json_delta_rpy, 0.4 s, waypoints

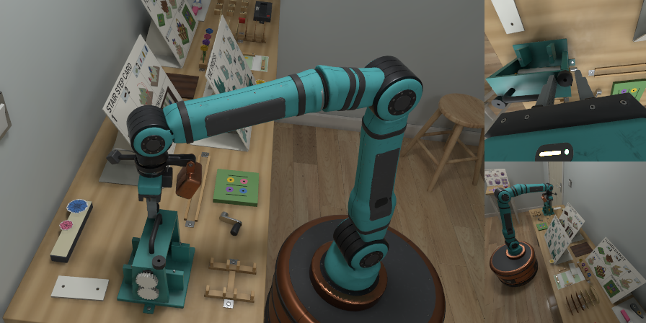R 707 -4 961, 1 0 -100, -27 -96 0, 36. Camera 801 752 1783, -28 -69 -66, -95 30 9

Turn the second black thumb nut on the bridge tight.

{"arm": {"position": {"x": -0.1, "y": -0.1, "z": 0.6}, "rotation": {"roll": 0.0, "pitch": 0.0, "yaw": 0.1}, "grip": 0.00}}
